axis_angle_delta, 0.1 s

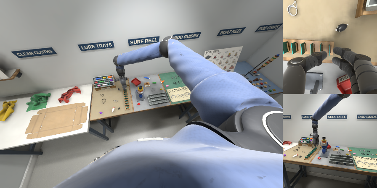R 821 -7 69, -1 0 -100, 100 -7 -1, 14, tips 0 -19 177, 15 17 178, -15 17 178. Head -15 56. Camera 128 -23 937, 53 -14 -83, -26 -97 0

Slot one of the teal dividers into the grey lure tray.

position: 0.0 0.3 -1.6; rotation: -0.47 -0.12 -0.88 0.6; gripper: 1.4; thumb: 0.0 0.0 0.0; index: 0.0 0.0 0.0; middle: 0.0 0.0 0.0
head: 0.1 0.0
